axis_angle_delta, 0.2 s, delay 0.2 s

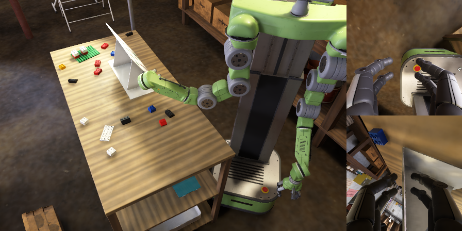R -22 -649 884, -76 -23 -60, 59 -64 -50, 28, tips 18 -22 147, 18 22 147, -18 22 147, -18 -24 146. L 249 206 442, 0 0 -100, 0 -100 0, 49, tips 18 33 146, 18 -33 146, -18 -33 146, -18 33 146. Base. Camera 1106 -195 1865, -66 -19 -73, -26 96 -2

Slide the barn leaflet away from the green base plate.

right position: -0.5 -0.1 -0.4; rotation: -0.59 -0.05 0.80 0.1; gripper: 2.4; thumb: 0.0 0.1 0.0; index: 0.0 -0.2 0.0; middle: 0.0 -0.2 0.0; ring: 0.0 0.2 0.0
left position: 0.0 0.0 0.0; gripper: 5.0; thumb: 0.0 0.0 0.0; index: 0.0 -0.1 0.0; middle: 0.0 -0.1 0.0; ring: 0.0 0.1 0.0
